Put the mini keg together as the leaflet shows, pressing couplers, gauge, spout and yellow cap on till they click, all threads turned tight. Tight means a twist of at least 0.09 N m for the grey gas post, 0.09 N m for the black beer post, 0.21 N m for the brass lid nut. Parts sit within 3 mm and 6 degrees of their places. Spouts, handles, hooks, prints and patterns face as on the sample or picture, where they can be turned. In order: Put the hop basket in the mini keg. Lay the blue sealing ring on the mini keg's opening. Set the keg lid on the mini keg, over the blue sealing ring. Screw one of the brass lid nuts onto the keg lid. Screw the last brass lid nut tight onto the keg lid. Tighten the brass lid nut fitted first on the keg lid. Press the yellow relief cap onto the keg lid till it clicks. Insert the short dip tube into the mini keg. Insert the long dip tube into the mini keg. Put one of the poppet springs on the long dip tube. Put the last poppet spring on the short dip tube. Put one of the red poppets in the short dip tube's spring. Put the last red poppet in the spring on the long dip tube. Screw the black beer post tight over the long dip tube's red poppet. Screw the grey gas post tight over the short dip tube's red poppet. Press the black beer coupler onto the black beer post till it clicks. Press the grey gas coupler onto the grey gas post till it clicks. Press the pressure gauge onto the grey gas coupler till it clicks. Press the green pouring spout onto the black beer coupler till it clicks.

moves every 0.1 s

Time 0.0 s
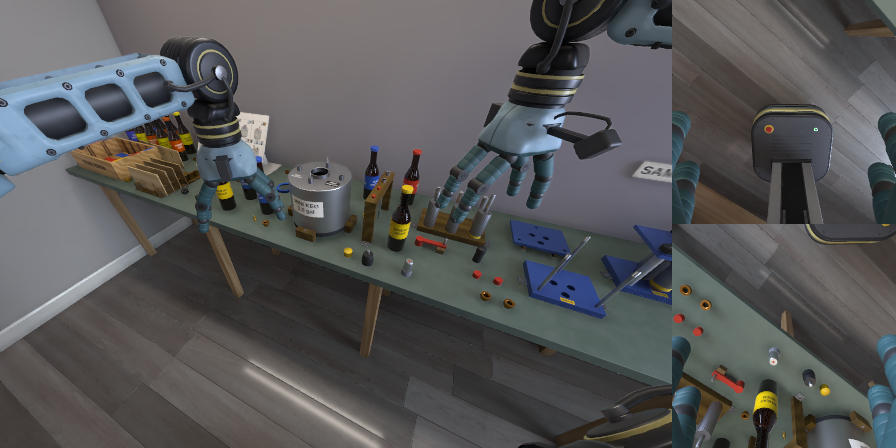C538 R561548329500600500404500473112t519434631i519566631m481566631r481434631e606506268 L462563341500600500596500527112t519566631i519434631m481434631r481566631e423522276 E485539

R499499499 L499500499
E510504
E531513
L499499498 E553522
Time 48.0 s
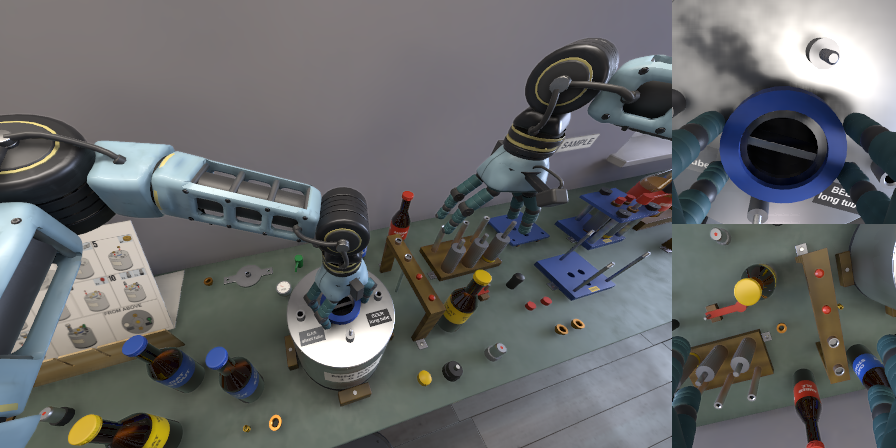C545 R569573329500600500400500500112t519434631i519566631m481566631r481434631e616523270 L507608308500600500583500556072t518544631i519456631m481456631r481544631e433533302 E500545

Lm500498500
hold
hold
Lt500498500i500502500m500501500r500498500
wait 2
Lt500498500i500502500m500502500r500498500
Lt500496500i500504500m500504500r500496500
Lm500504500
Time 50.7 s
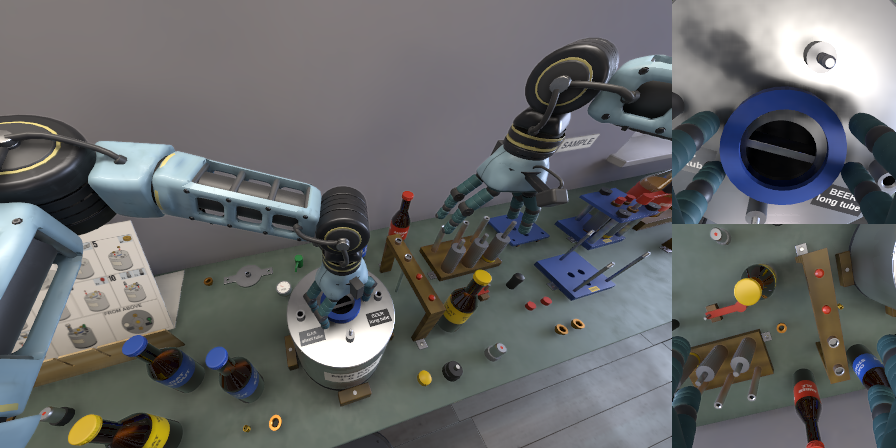C545 R569573329500600500400500500112t519434631i519566631m481566631r481434631e616523270 L507608309500600500583500556079t518548631i519452631m481452631r481547631e433533303 E500545

L499498500495500498500t500501500i500499500m500499500r500502500
L498496501490499497500t500494500i500505500m500504500r500495500
L498496502490499497500t500494500r500495500
Lt500494500i500505500m500504500
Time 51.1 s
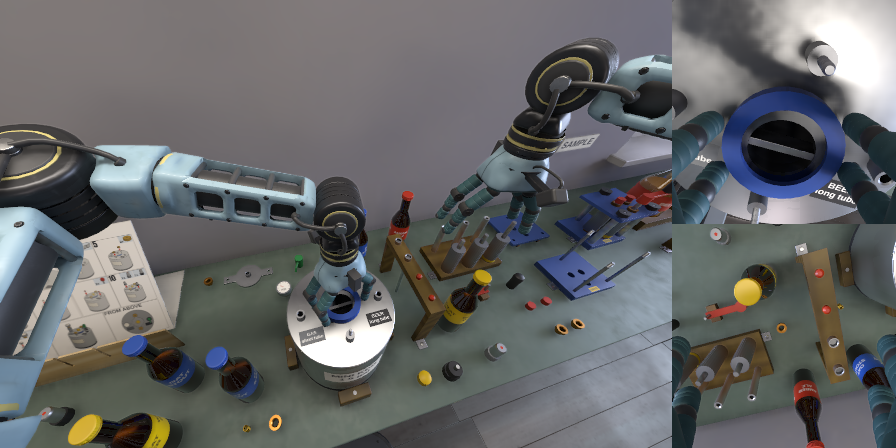C545 R569573329500600500400500500112t519434631i519566631m481566631r481434631e616523270 L506607309503600492582502557073t518544631i519455631m481455631r481545631e431535303 E500545

Lt500496500i500505500m500504500r500495500
Lt500499500i500501500m500500499r500499500
Lt500498500i500502500m500502500r500498500
Li500502500
hold
Lt500498500i500503500
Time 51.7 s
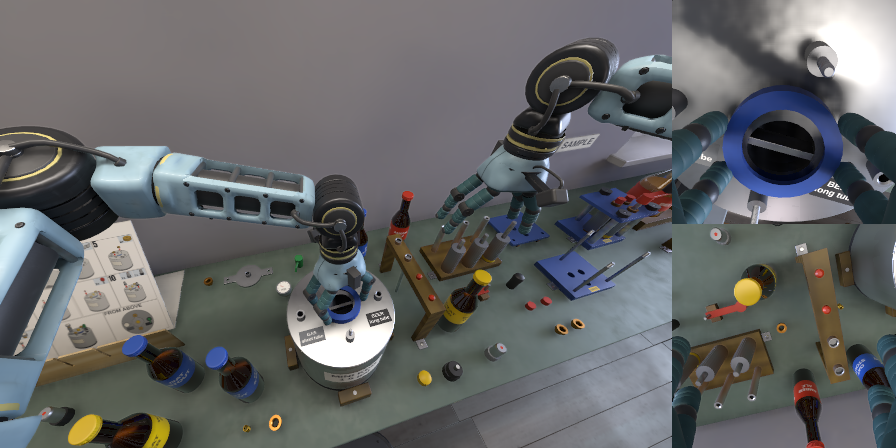C545 R569573329500600500400500500112t519434631i519566631m481566631r481434631e617523270 L507607310503599490582503557066t518540631i519458631m481458631r481541631e431536303 E500545

Lm500501500r500499500
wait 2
R489503496500491500500t500512500i500488500m500488500r500512500 L499490499
R477507492500481500500 L497479498m500501500
R462512487500470500500t500511500i500489500m500489500r500511500 L487471498501500501500t500498500r500498500
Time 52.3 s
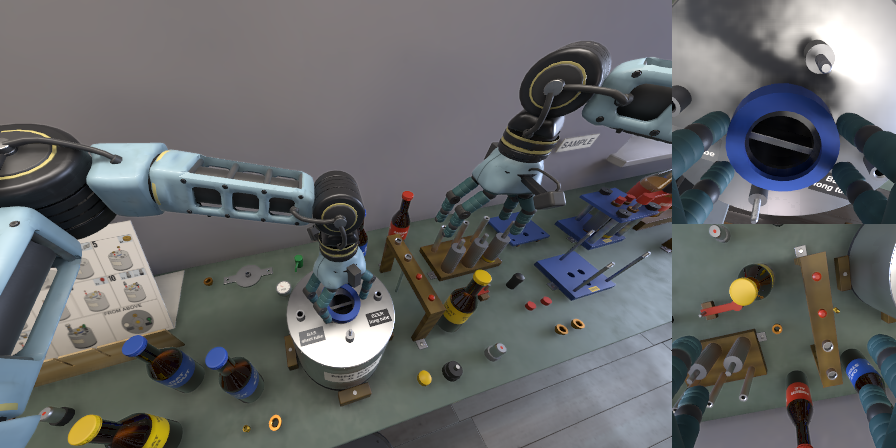C545 R566574329500600500400500491098t519444632i519557632m481557632r481443632e616523271 L506604309503599490582503557064t518540631i519459631m481458631r481541631e430535302 E500545

R452515483500462500500t500510499i500490499m500490499r500510499 L474470497502500501500i500502500m500502500
R446517481500456500500t500511500i500490500m500490500r500510500 L460476496502500501500
R444518480500454500500t500506500i500494500m500494500r500506500 L451483495503500501500i500502500e455490479
R443519480500453501500t500509500i500485500m500485500r500515500e475495525 L445489495503500501500t500498500
